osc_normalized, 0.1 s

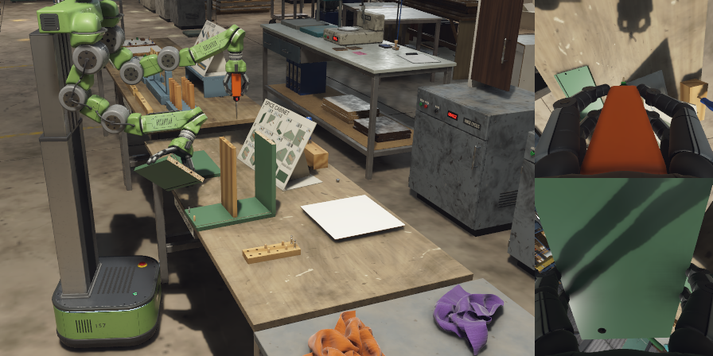R 367 -394 140, -36 -68 -64, 75 20 -63, 126, tips 19 -85 139, 18 86 139, -18 86 139, -18 -86 138. L 622 198 294, 0 0 -100, 100 3 0, 35, tips 20 24 145, 18 -26 146, -18 -25 146, -18 26 146. Base. Camera 598 -2473 988, 6 92 -39, 100 -6 0

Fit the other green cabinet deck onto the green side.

[-0.056, -0.064, 0.035, -0.110, 0.031, -0.020, -1.00, 0.000, 0.000, 0.000, 0.000, 0.000, 0.000, 0.000, 0.000, 0.000, 0.000, 0.000, 0.000, 0.000, 0.000, 0.000, 0.000, 0.000, 0.000, 0.68, 0.000, 0.000, 0.000, 0.000, 0.000, 0.000, 0.000, 0.000, 0.000, 0.000, 0.000, 0.000, 0.000, 0.000, 0.000]
